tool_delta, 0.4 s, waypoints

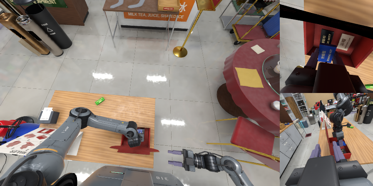R 178 661 -148, -96 26 6, 6 0 100, 42. L -6 851 -37, 13 99 10, -99 12 4, 48. Base. Head 6 69. Camera 1769, 0 93 36, 100 0 0

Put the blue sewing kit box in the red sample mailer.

R500500500 L515490573488500504488 B500500500
